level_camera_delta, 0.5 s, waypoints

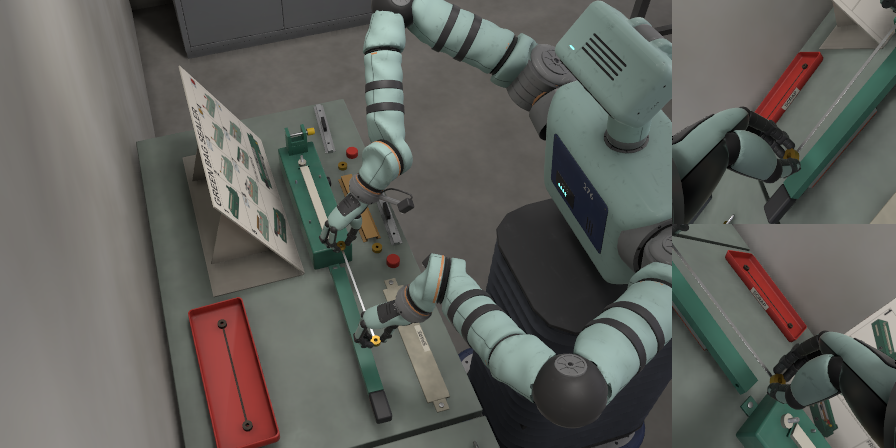R -13 1128 901, 0 100 0, -90 0 -44, 12, tips 12 31 104, 18 55 105, 3 57 105. L 47 1128 687, 0 100 1, 99 0 11, 11, tips 12 -32 104, 18 -56 106, 3 -56 105. Base. Camera 1245, -2 76 64, 100 3 0

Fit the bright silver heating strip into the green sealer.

R499500504499500500488t500504499i500497499m500498499 L499499503499500500489t501493498i499507498m500501499 B492367498
